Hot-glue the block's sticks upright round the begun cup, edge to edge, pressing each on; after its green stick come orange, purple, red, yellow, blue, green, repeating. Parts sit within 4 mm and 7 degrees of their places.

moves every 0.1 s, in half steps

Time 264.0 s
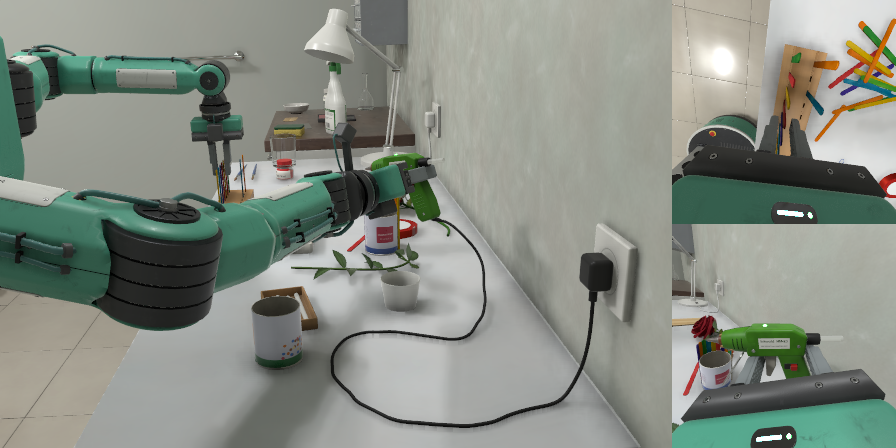C518 R535566511569502572568463436055e462554385 L434589619500600505600500503016e341527610

L499496498
L499496498
Le501510502
L498492501497500499500
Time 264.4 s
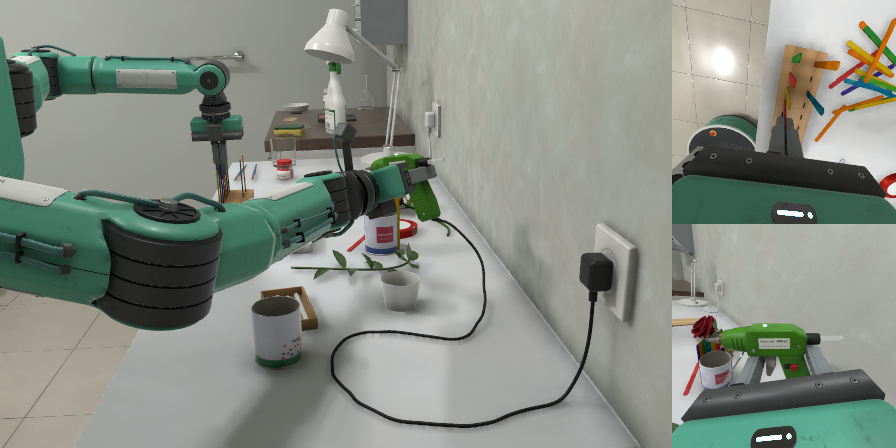C518 R535566511569502572568463436055e462554385 L434589619500600505600500503001e341528610

L499484503493500500500
L498462501
L497436499
L496412498499502498500
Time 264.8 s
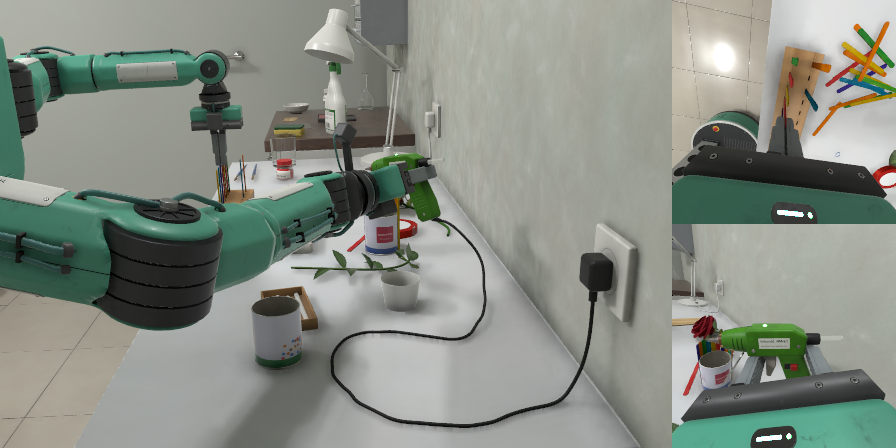C518 R535566511569502572568463436055e462554385 L434581620500600502600500503001e341528610

L498394497499504498500
L500386496500508500500
L506392487501514502500e538506510
L528420461500516500500e555506512
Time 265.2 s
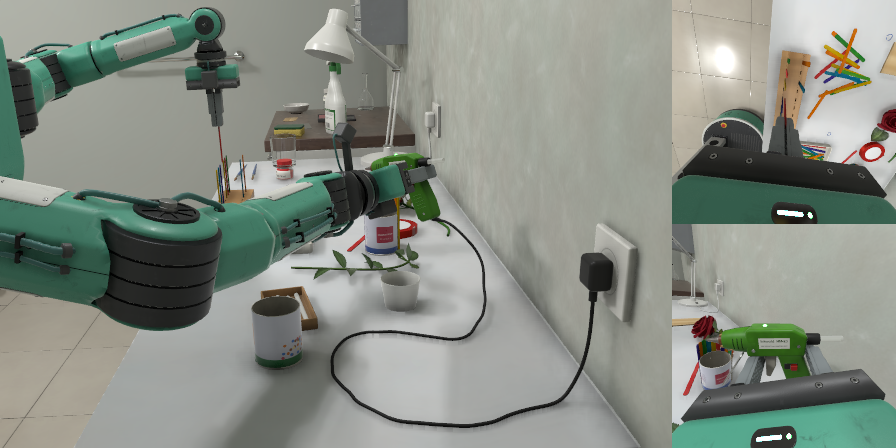C518 R535566510569502572567463436055e462554385 L435558619500600502600500497001e345529611

L551450432500516500500e570500513
L562474416500516500500e578496511
L567488408500516500500
L567494408498514501500
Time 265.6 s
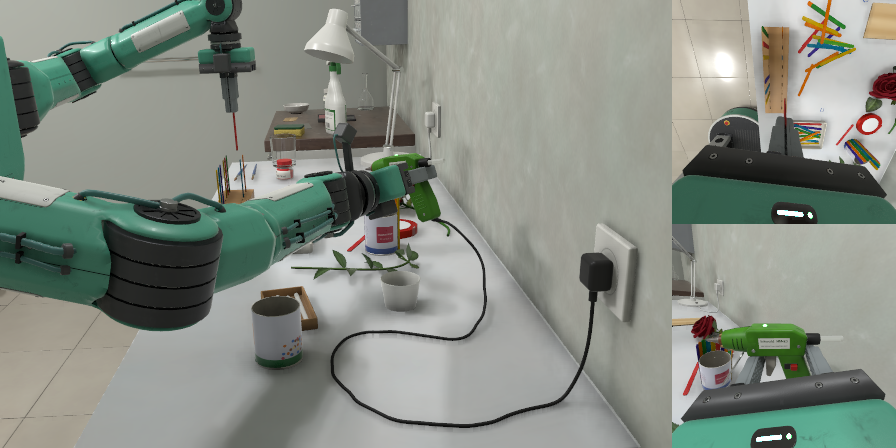C518 R535566510569502572568463436055e462554385 L448551602501600502599500485001e360529613

L567494408498514501500
L567494408500514500500
L567494408500514500500
L567492408499514498500
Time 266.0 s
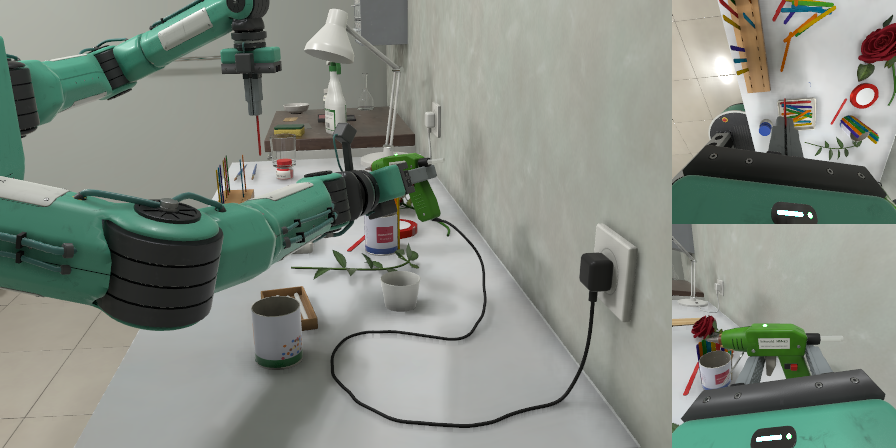C518 R535566511569502572568463436055e462554385 L462550582500600502597501474001e381528612

L568492410499514498500
L568494410500514500500e601492474
L565494409500514500500e598490469
L565492409499514498500e595490464
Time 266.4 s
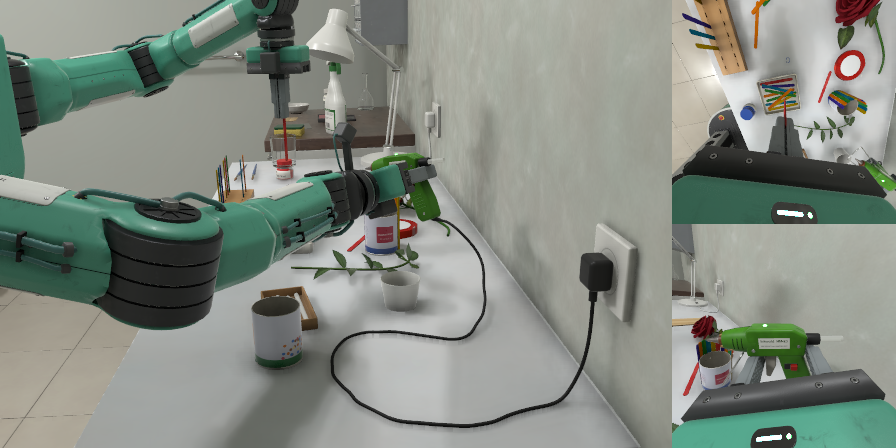C518 R535566511569502572568463436055e462554385 L478549562500600501593500464001e402526606

L566492411499514498500
L568492410499514498500e594482451
L567494408500514500500e589476446
L565492409500514500500e581468444
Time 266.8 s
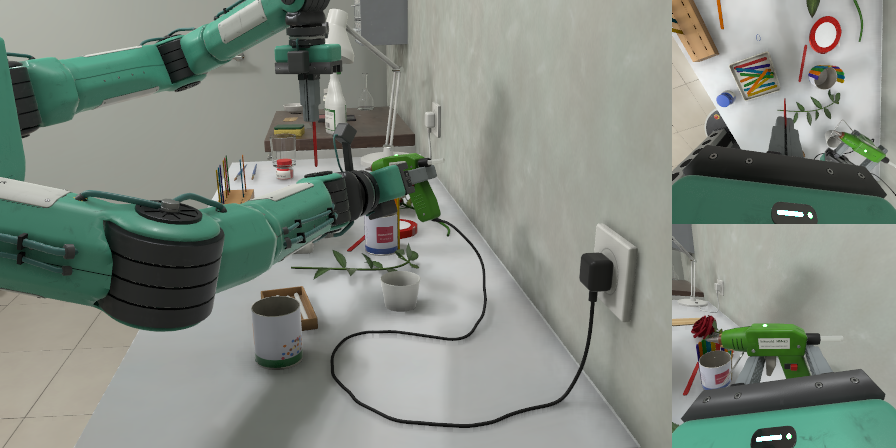C518 R535566511569502572568463436055e462554385 L493548543500600501589500454001e422523596

L565494412499514498500e576466440
L560494424499512498500e567478443
L552494438499510498500e560488444
L541498458499508498500
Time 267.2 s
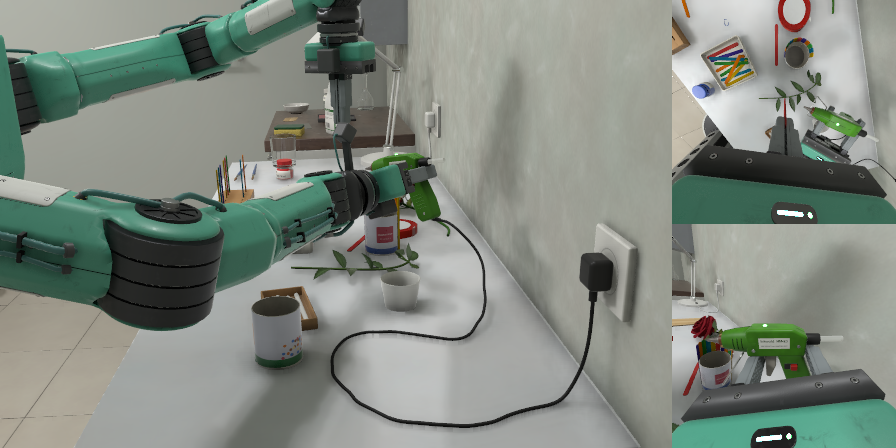C518 R535566510569502572568463436055e462554385 L504548528500600500585500447001e437517583

L527498475
L514496488500502500500
hold
hold
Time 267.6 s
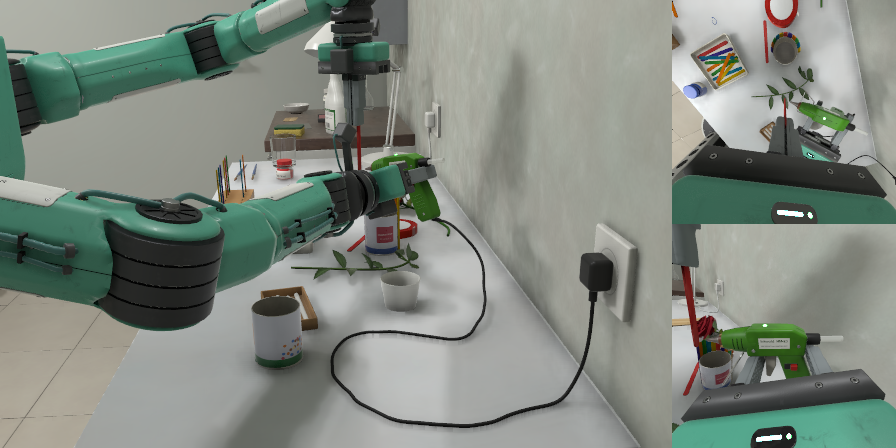C518 R535566511569502572568463436055e462554385 L510548523500600500583500444001e440517579

hold
hold
L503504494
L510510490501500497500
L508510491
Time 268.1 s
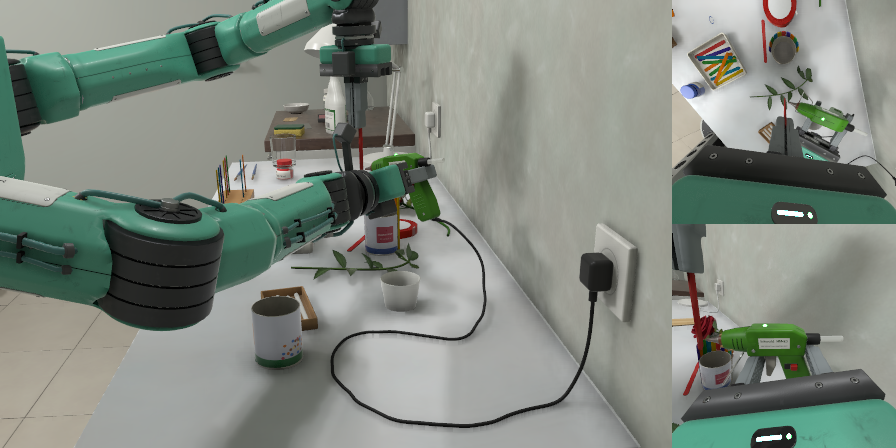C518 R535566511569502572568463436055e462554385 L511549522501600500583500444001e441517579

L504508495
L501504497500500500500
hold
hold
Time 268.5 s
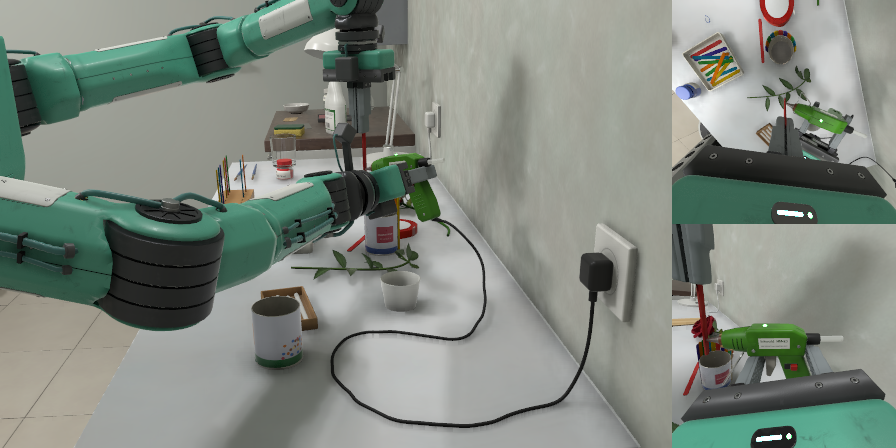C518 R535566511569502572568463436055e462554385 L512551521501600500583500444001e441518578

R496496498500500500491
hold
R497496499
hold
R497496499500500500503
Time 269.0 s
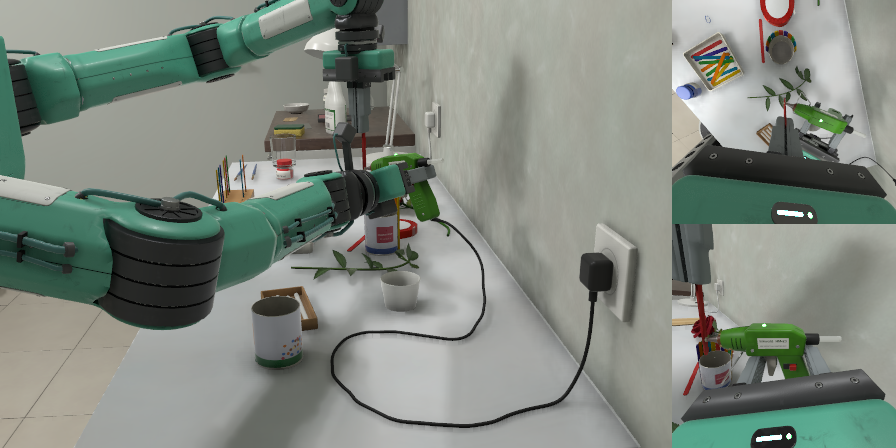C518 R535566510569502572568463436053e462553385 L512551522500600501583500444001e441518578

L498508497
L498518497
L497526499
L497528499
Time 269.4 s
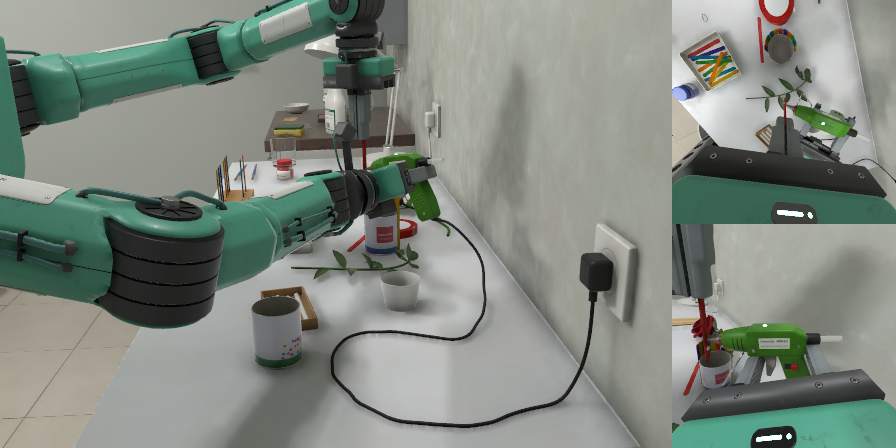C518 R535566511569503572568463436056e462553385 L512554521501600500583500444001e441520579

L497526499
L498518497
L498508497
hold
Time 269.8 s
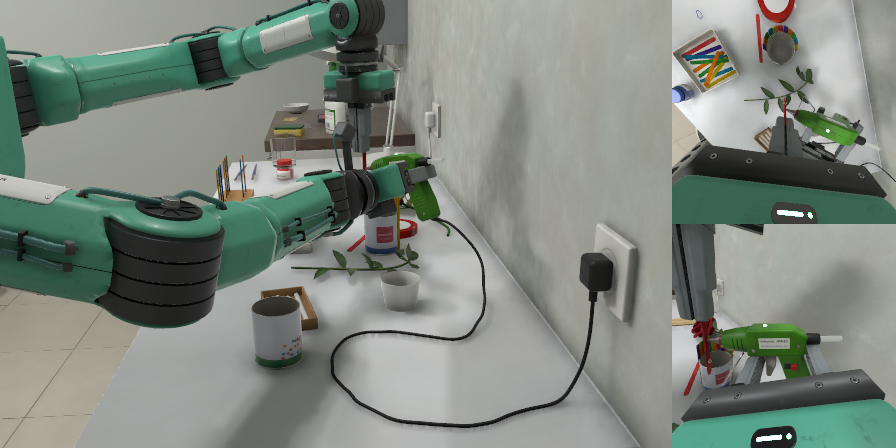C518 R535566511569503572568463436056e462553385 L512559521501600500583500444001e441522579

hold
R498498497500500500490 L497498499
hold
hold
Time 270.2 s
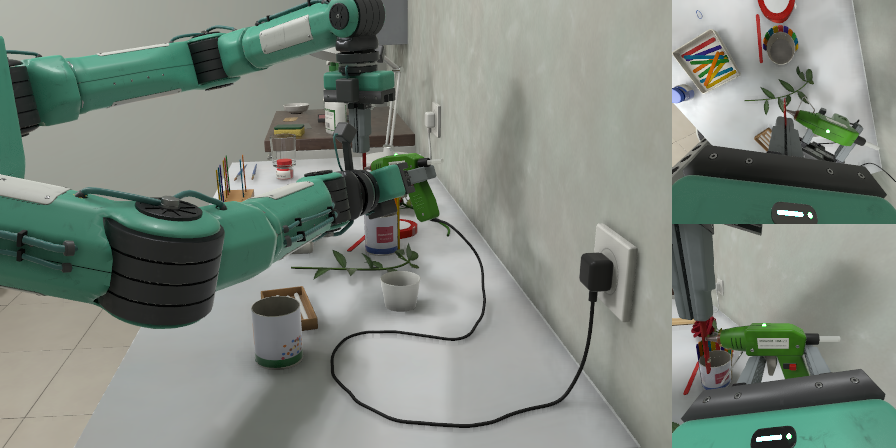C518 R535566510569503572568463436052e462553385 L512559522501600500583500444001e441522580

R497496499
R497496499502500499503 L498500497
L498504497
L491504505
R498496497500500500500 L480502521500498500500
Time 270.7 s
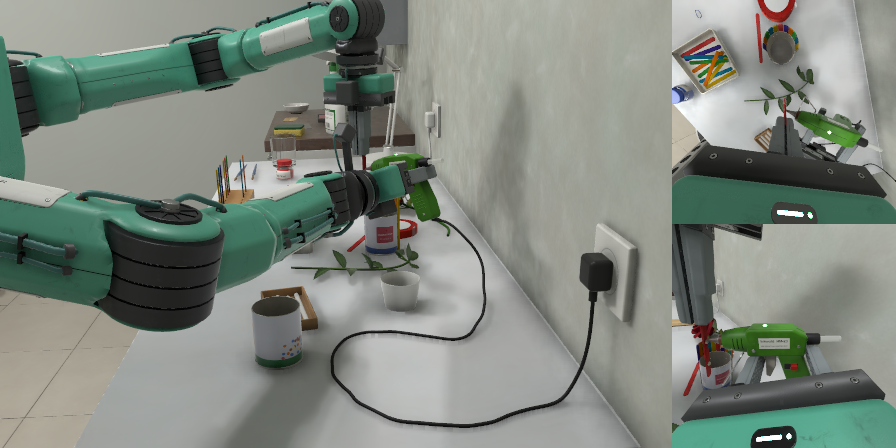C518 R535566511569502572568464436055e462554385 L512560522501600501583500444001e440522580

L474498547500490500500e466500533
R497496499 L478494577500480500500e457500541
L484504592500472500500e457504538
L487530590498468501500
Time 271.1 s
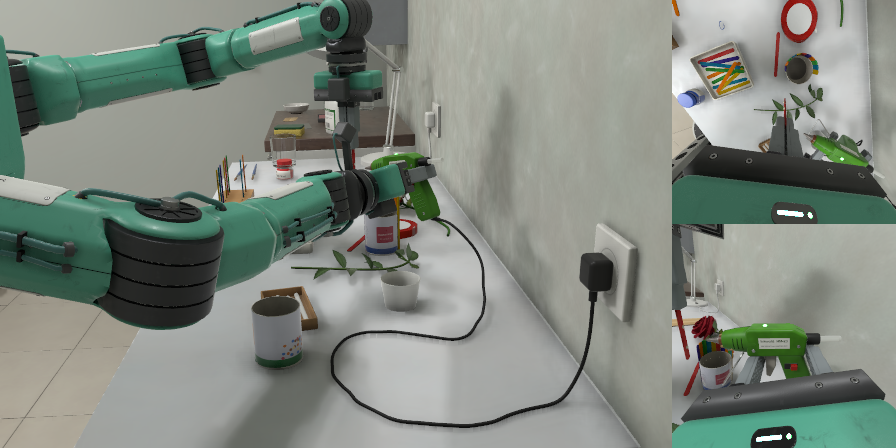C518 R535566511569502572568463436055e462554385 L507561537501600500590500456001e431523589

L493556564498468501500
L498580529500470500500
L505586504500480500500
L511574496500490500500
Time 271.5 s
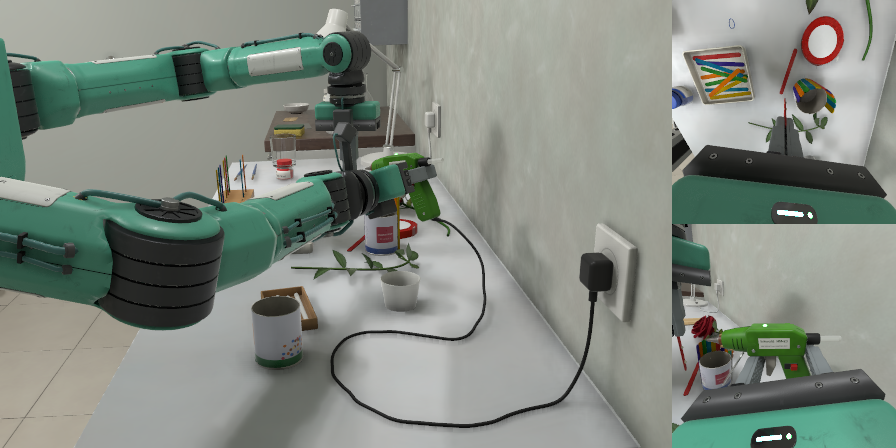C518 R535566511569502572568463436055e462554385 L507574546500600499597500474001e427529593

L516554495
L514538496502498499500e516506488
Re499502505 L509522495e513502490
L502506496
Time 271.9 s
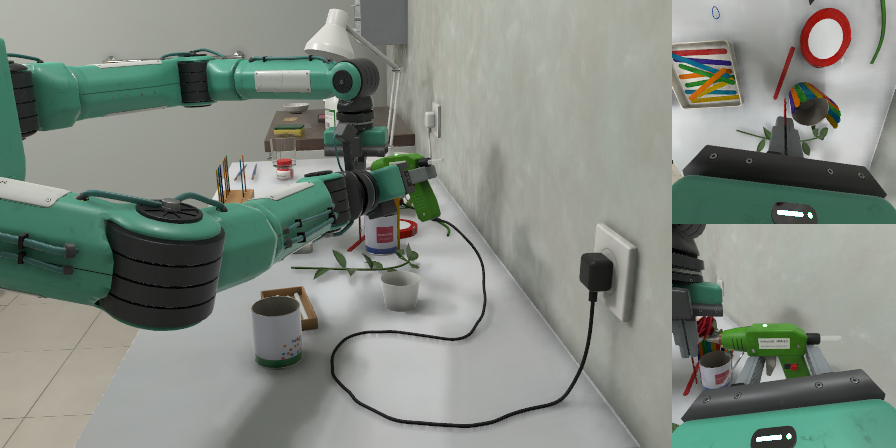C518 R535566511569502572568463436055e462554385 L511586545500600500597500478001e429532591

hold
hold
hold
hold
L503496501500516500500
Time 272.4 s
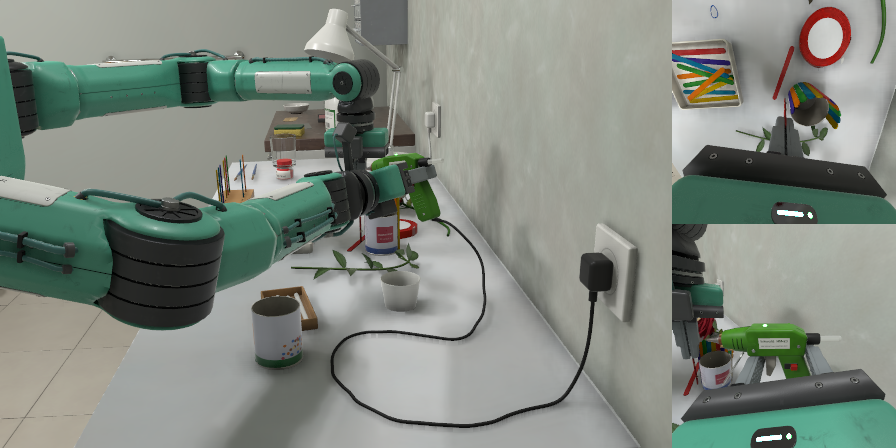C518 R535566511569502572568464436055e462554385 L511587545500600500597500478001e429532591

L505498504500530500500
L505500501500524500500
L504500500500510500500
L502502499500508500500
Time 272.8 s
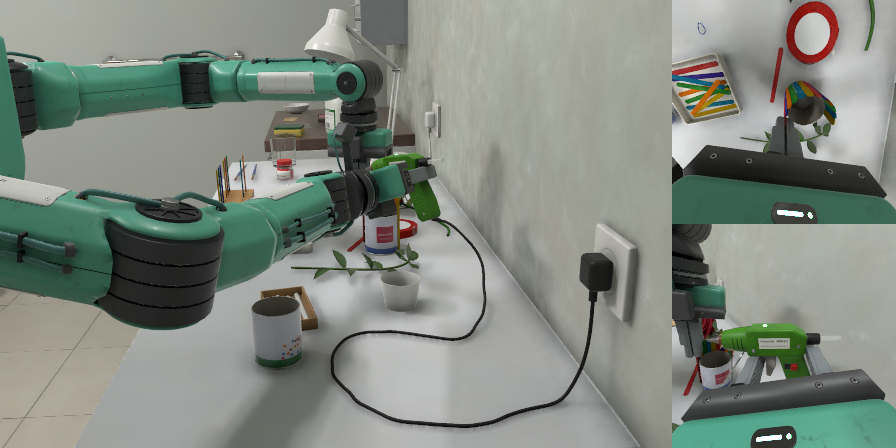C518 R535566511569502572568463436055e462554385 L512587546500600499593500463001e430532590

L498506501500510500500
L498506504500508500500
L499506503
L500506500502496499500
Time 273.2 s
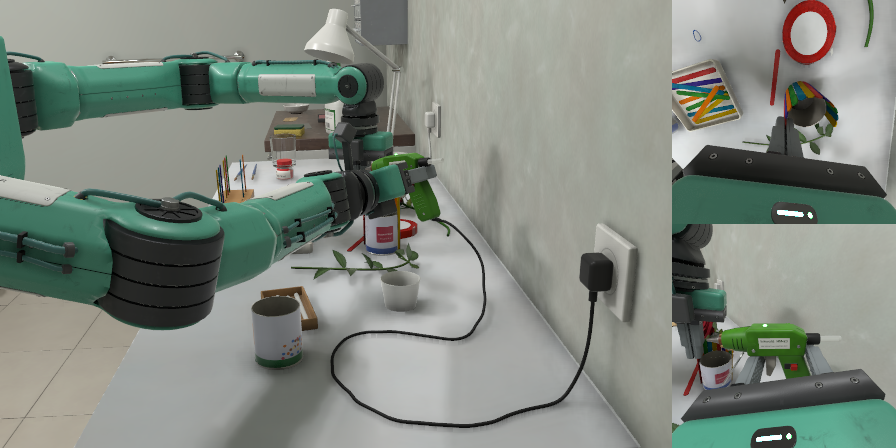C518 R535566511569502572568463436055e462554385 L513589547500600499591500458001e430533591

L500508500502488499500
L500506500500484500500
L502504499500482500500
L501500497500482500500
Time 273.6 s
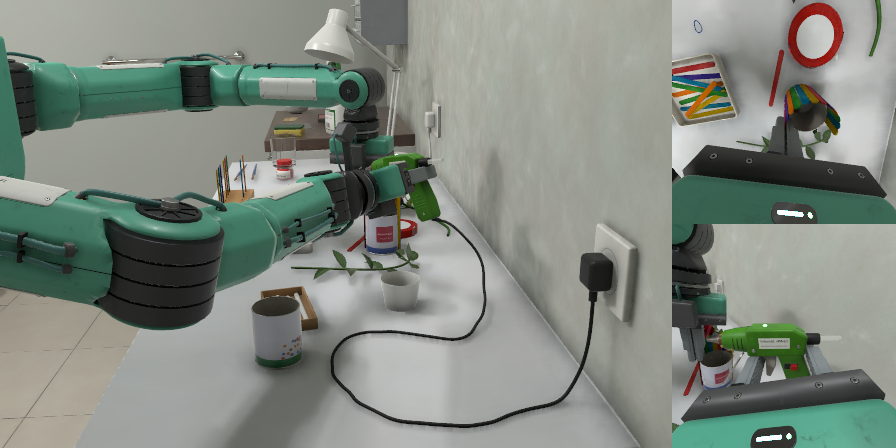C518 R535566511569502572568463436055e462554385 L513591547500600500595500468001e430534590

L501500497500484500500
hold
L499498498500498500529
hold
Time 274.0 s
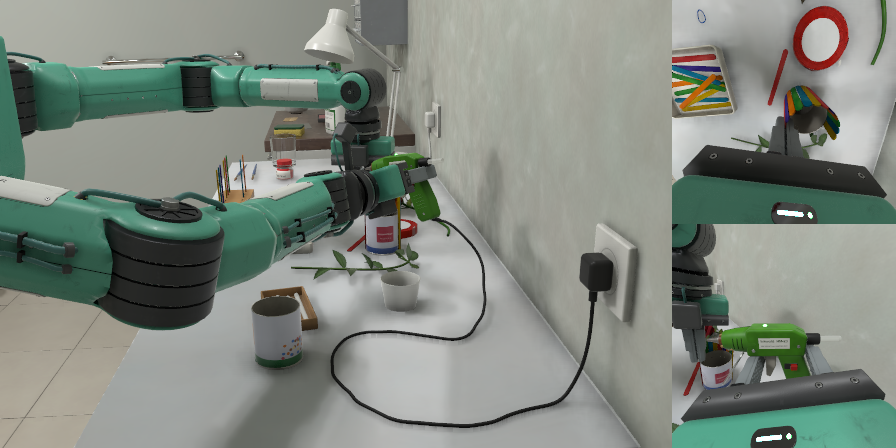C518 R535566511569502572568463436055e462554385 L513591547499600500597501475002e430534590

hold
hold
L499498498
L502504503501498497500
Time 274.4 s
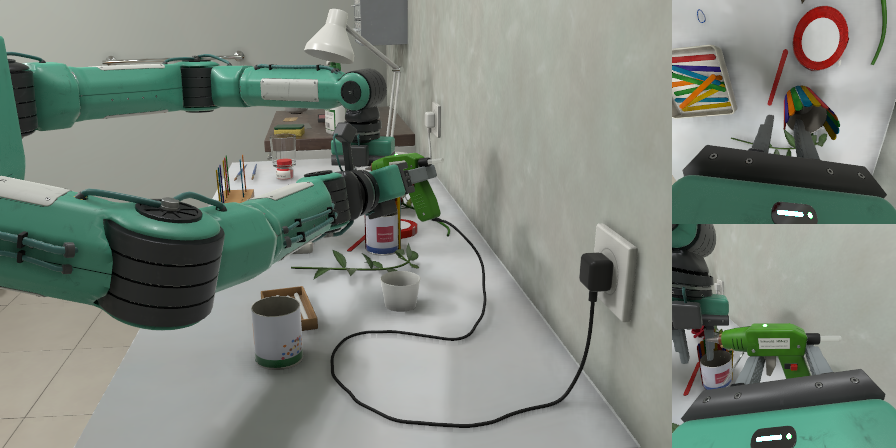C518 R535566511569502572568463436055e462554385 L514591547499600499597501475030e430534590

L502514508501496497500
L502530508500496500500
L500542504
L500536500
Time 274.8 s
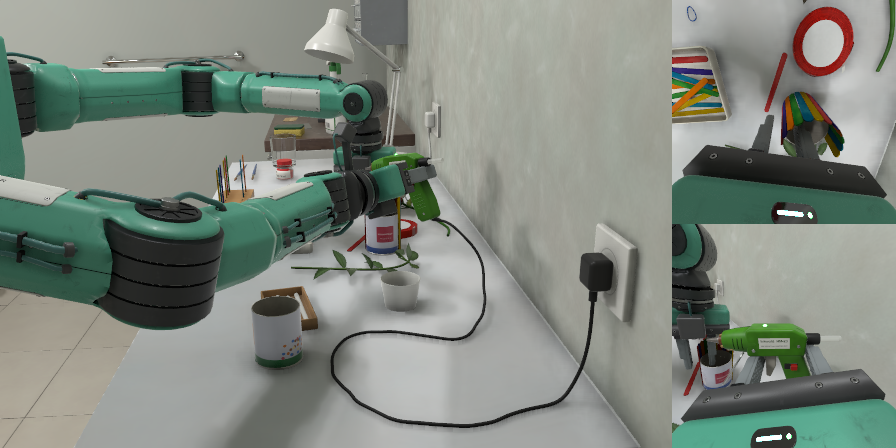C518 R535566511569502572568463436055e462554385 L514598549500600499597500477030e430537590

L497524499502498499500e502506496
L497510499e505496497
Le507498496
L499496498
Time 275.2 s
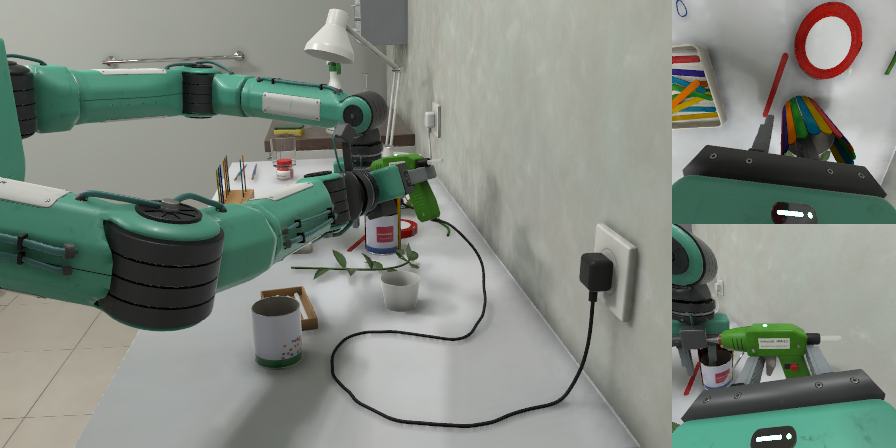C518 R535566511569502572568464436055e462554385 L514601549500600500598500478030e430537590

hold
L498496497500500500477
hold
L497498499
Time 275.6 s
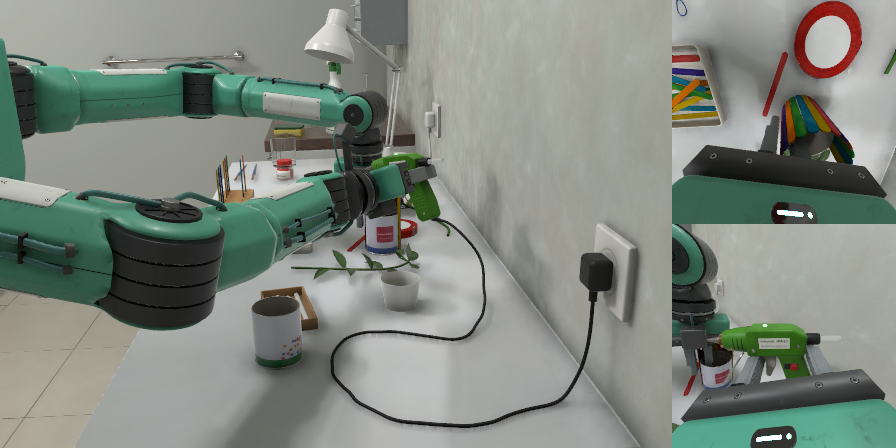C518 R535566511569502572568463436055e462554385 L515601549500600500597500478006e431537590

hold
L497498499500502500500
L498498501500508500500
L498498501500514500500
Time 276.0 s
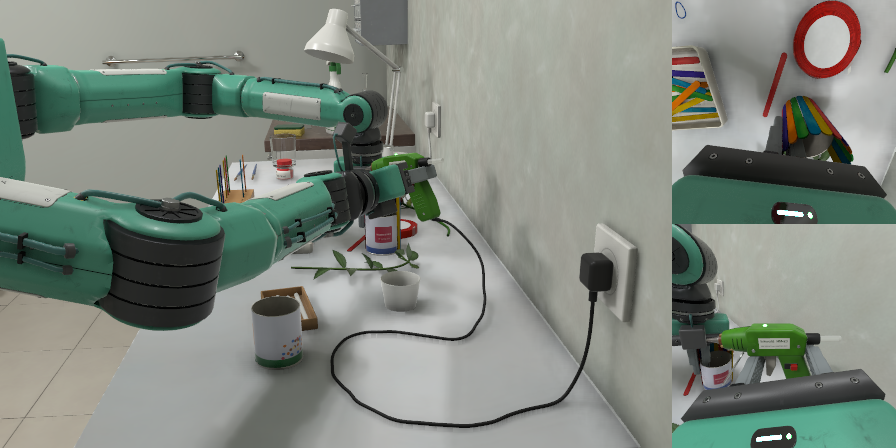C518 R535566511569502572568463436055e462554385 L514601549500600500597500476006e430537590

L498498501500516500500
L498498501500518500500
L499498503502518499500
L498498501502516499500
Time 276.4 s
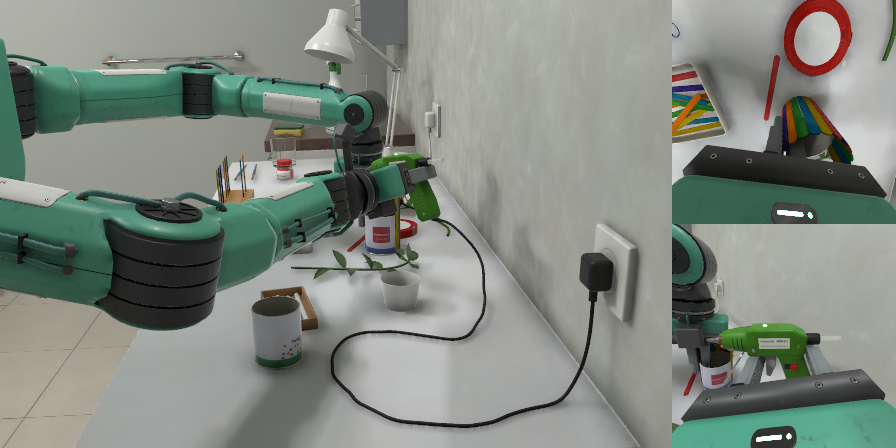C518 R535566511569502572568463436055e462554385 L515601550500600500593500463006e430537590

L497498499500510500500
L497498499
hold
hold
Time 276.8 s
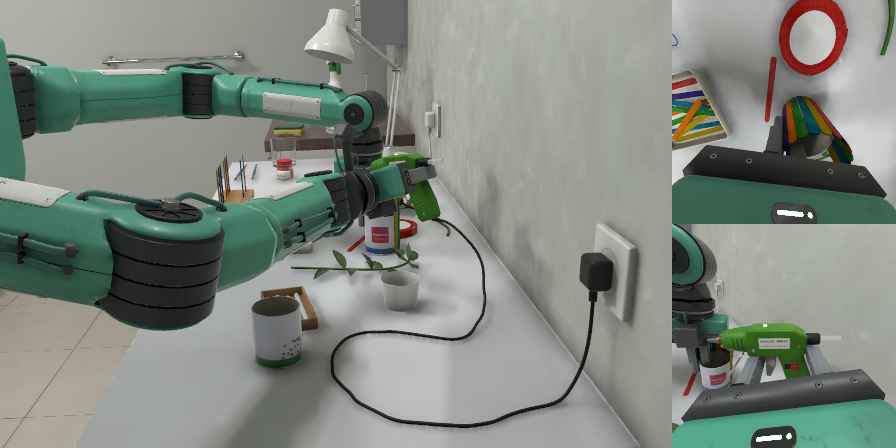C518 R535566511569502572568463436055e462554385 L515601550500600500591500459006e430537590

L497498499500500500514
hold
hold
hold
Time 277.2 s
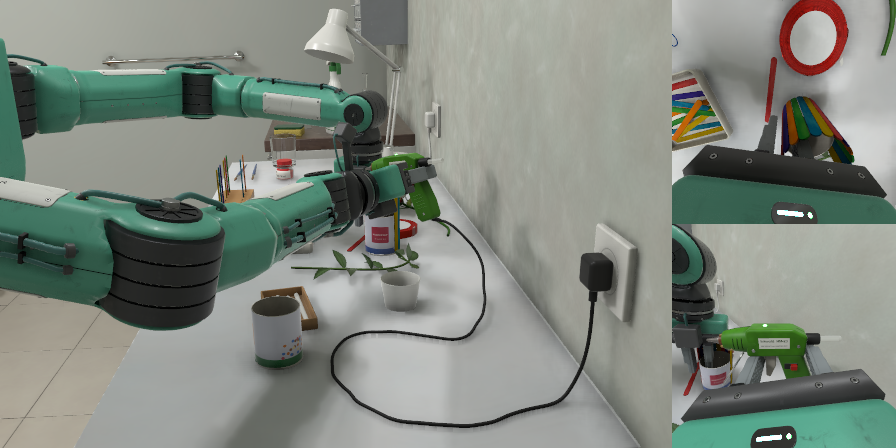C518 R535566511569502572568463436055e462554385 L514601550500600500591500459020e430537590

L498488497
L498476497
L499454498
L499426498
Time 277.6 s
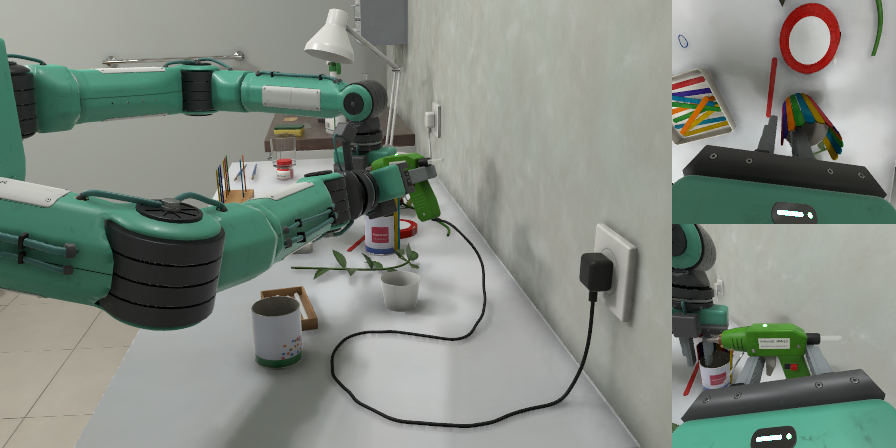C518 R535566511569502572568463436055e462554385 L515594550500600500591500459020e430536590

L494408501502496499500
L489398504502490499500e499462505
L468416516502488499500e481468515
L435454535500488500500e449486536
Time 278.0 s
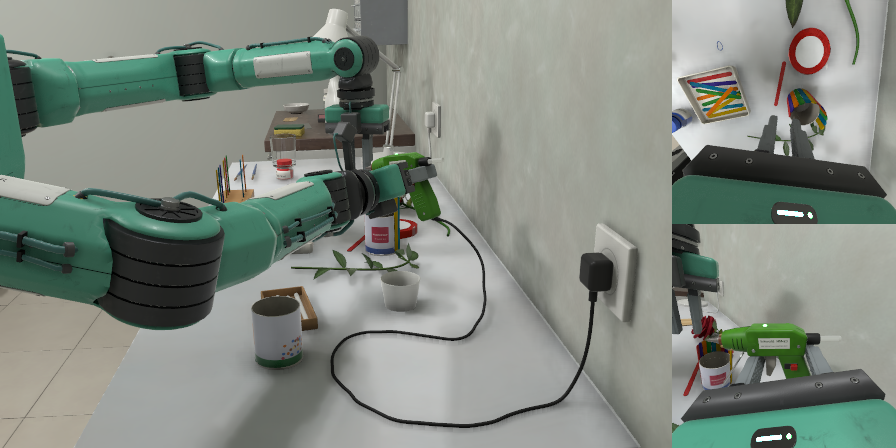C518 R535566510569502572568464436055e462553385 L510576553501600501594499465020e427529593

L412484551501486502497e427500549
L406496557503486501500e417504548
L405498555502488499500e410500545
L405500552500488500500
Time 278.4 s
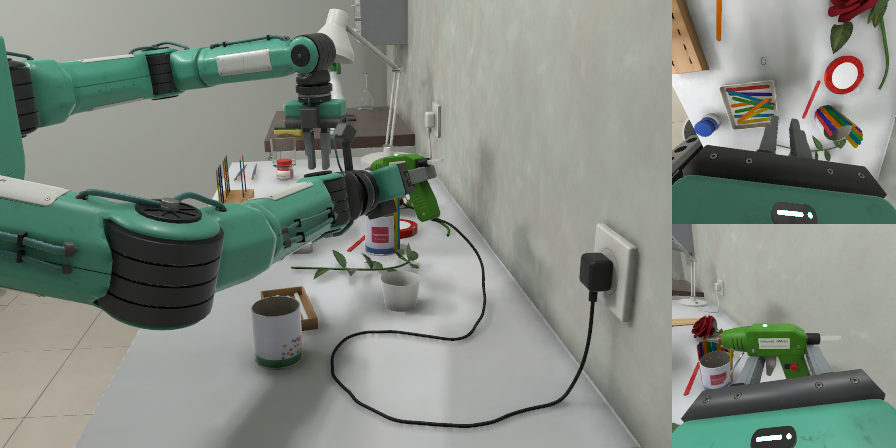C518 R535566511569502572568463436055e462554385 L490575566501600502597499474017e408529604

L405498552501488502500
L406498554501488502500
L406498554501486502500
L406498554501486502500
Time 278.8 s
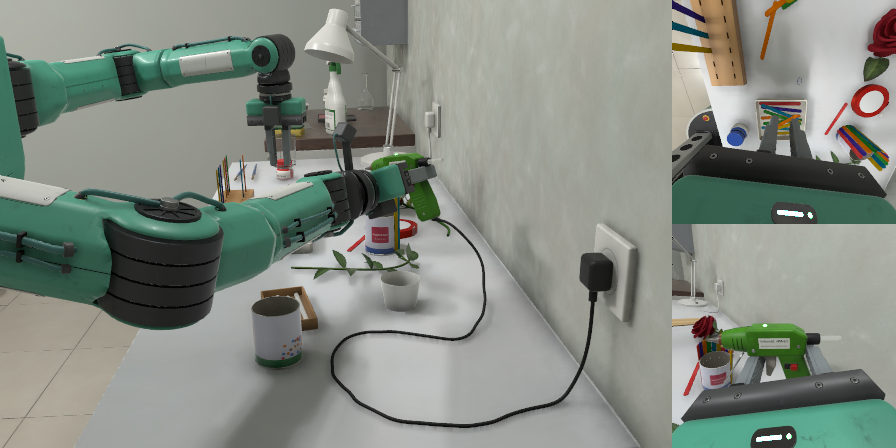C518 R535566511569502572568463436055e462554385 L470575578501600502599500484017e386529611

L405498552503488501500
L404498553502488499500
L406498554500488500500
L406498554501488502500e403502496
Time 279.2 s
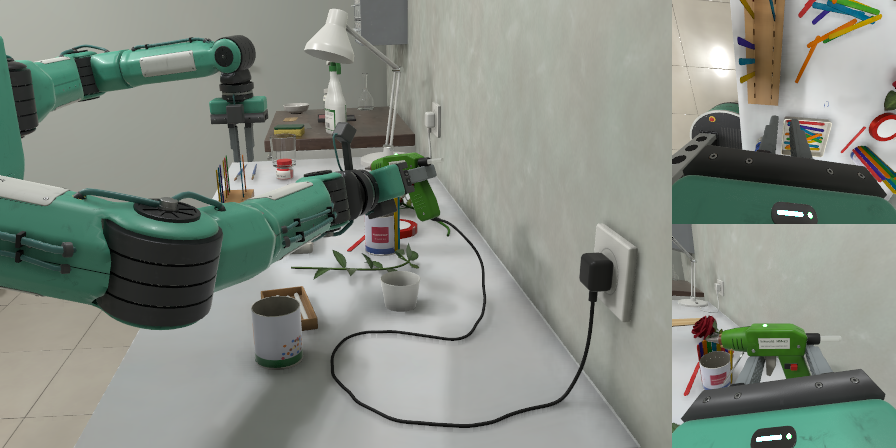C518 R535566511569502572568463436055e462554385 L450575590501600503600500493017e362529613

L412502551503488501500e409506490
L419508547503488501500e414504487
L440516532500490500500e440500488
L471524514500494500500e474500494
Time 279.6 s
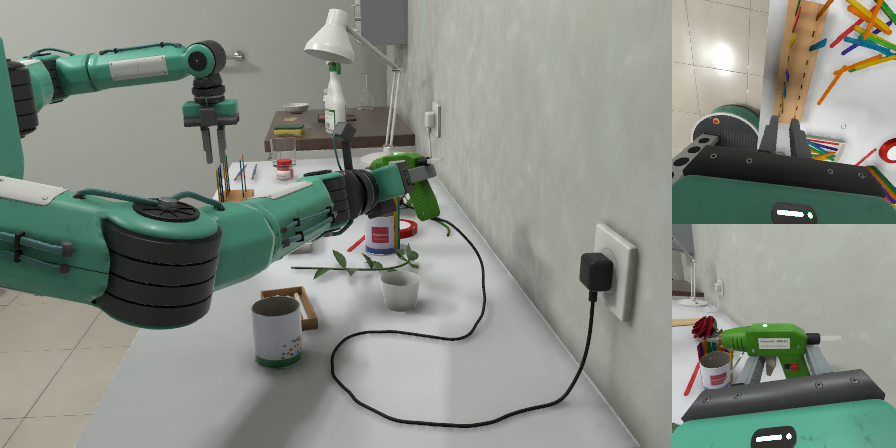C518 R535566511569502572568463436055e462554385 L435578599501600504600499501017e343530610

L492522502501496502500
hold
hold
hold
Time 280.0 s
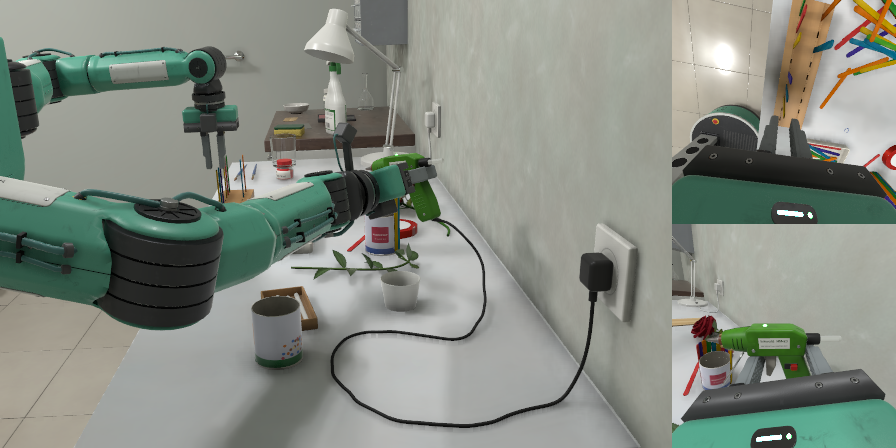C518 R535566511569502572568464436055e462554385 L435581600500600504600500503017e343530610

hold
L499498498
hold
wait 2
L499514498
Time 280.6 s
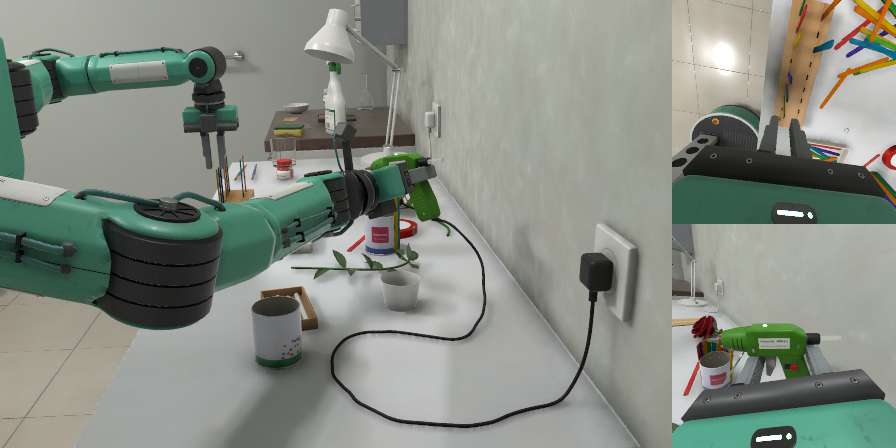C518 R535566511569502572568463436055e462554385 L435581600500600504600500503017e343530610

L498530497
L496536498
L497532499
L497518499
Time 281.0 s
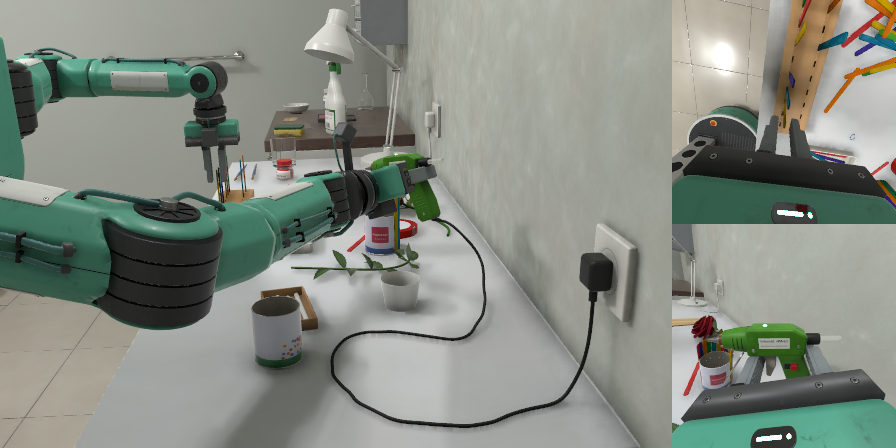C518 R535566511569502572568463436055e462554385 L435589600499600504600501503017e343529610

hold
L498498497
L498498497502500499483
hold
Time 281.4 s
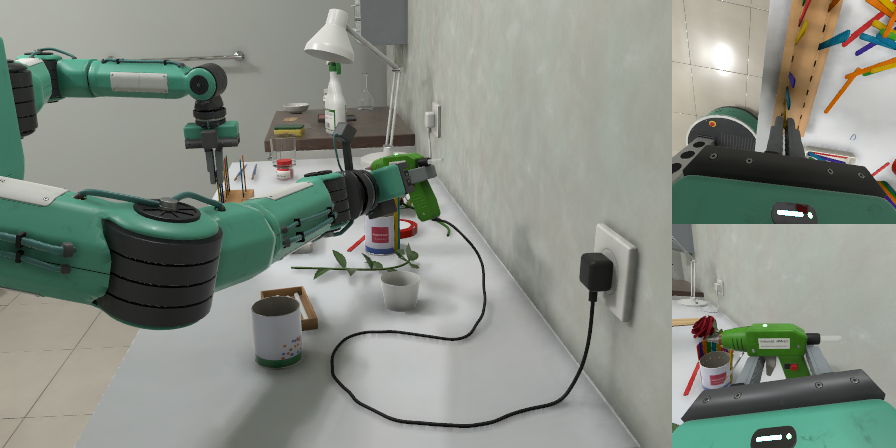C518 R535566511569502572568463436055e462554385 L435589599500600505600500503001e343529610

hold
hold
L500496500499500498500
L498492501496500498500
